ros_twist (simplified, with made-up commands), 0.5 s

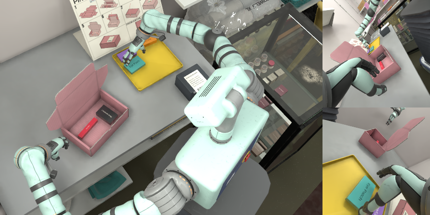R 562 -272 918, 0 0 -100, 19 98 0, 81, tips 12 -12 102, 18 91 103, 3 92 104. L 462 281 1012, 2 -9 -100, -18 98 -9, 34, tips 13 -16 104, 18 -63 105, 4 -63 105. Base. Camera -76 549 2340, 24 -42 -87, -80 -60 7

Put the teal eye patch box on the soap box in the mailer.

right_twist: {linear: {x: 0.003, y: 0.001, z: -0.079}, angular: {x: 0.00, y: 0.00, z: 0.05}}
right_gripper: {position: 0.081}
right_thumb: {thumb_x: 0.000, thumb_y: 0.000, thumb_z: 0.000}
right_index: {index_x: 0.000, index_y: 0.000, index_z: 0.000}
right_middle: {middle_x: 0.000, middle_y: 0.000, middle_z: 0.000}
left_twist: {linear: {x: 0.000, y: 0.000, z: 0.000}, angular: {x: 0.00, y: 0.00, z: 0.00}}
left_gripper: {position: 0.034}
left_thumb: {thumb_x: 0.000, thumb_y: 0.000, thumb_z: 0.000}
left_index: {index_x: 0.000, index_y: 0.000, index_z: 0.000}
left_middle: {middle_x: 0.000, middle_y: 0.000, middle_z: 0.000}
cmd_vel: {linear: {x: 0.000, y: 0.000}, angular: {z: 0.000}}
